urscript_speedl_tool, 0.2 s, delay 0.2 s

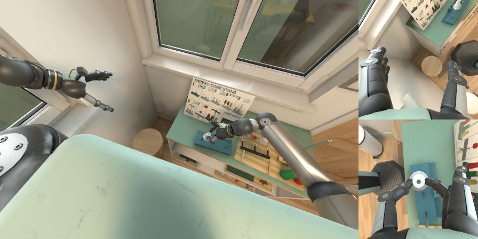R 185 676 290, -46 87 20, 41 0 91, 22, tips 0 -19 145, 23 84 143, 0 20 146, -23 78 145. L -301 373 354, 52 75 41, 20 36 -91, 126, tips 0 76 145, 23 -74 147, 0 -74 147, -23 -74 147. Base. Camera 836, 0 86 51, 100 0 0

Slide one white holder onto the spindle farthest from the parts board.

speedl(in_tool([0.018, -0.001, 0.017, 0.01, -0.03, 0.00]), a=5) # right
rq_move(241) # right
set_thumb([0.000, 0.000, 0.000]) # right
set_index([0.000, 0.000, 0.000]) # right
set_middle([0.000, 0.000, 0.000]) # right
set_ring([0.000, 0.000, 0.000]) # right
speedl(in_tool([-0.002, -0.001, 0.000, 0.00, 0.00, 0.00]), a=5) # left
rq_move(0) # left
set_thumb([0.000, 0.000, 0.000]) # left
set_index([0.000, 0.000, 0.000]) # left
set_middle([0.000, 0.000, 0.000]) # left
set_ring([0.000, 0.000, 0.000]) # left
set_base([0.000, 0.000, 0.00])
